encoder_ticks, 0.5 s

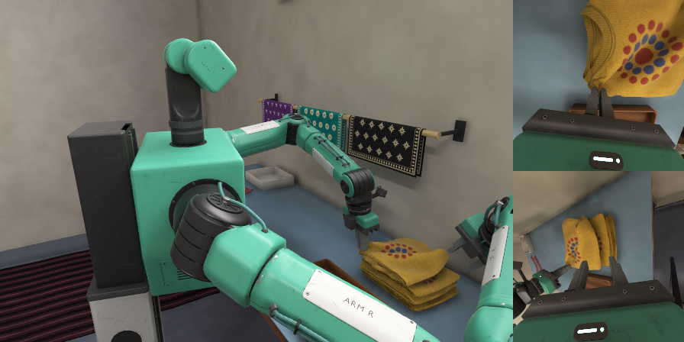R joints 66 43 -56 91 -82 79 30, 656 -174 183, 6 61 -79, 21 -79 -58, 40. L joints 95 26 -105 110 80 -76 92, 538 59 102, 16 2 -99, 11 -99 0, 4. Torso joints 608. Base. Camera 45 -747 637, 20 93 -31, 98 -22 -3
2795,2539,1412,3079,1110,2944,2389,40,3133,2348,850,3300,2960,1180,3095,4,608,0,0,2048

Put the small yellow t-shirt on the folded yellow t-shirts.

2793,2539,1411,3078,1109,2942,2388,40,3126,2354,833,3309,2944,1195,3101,2,610,0,0,2048
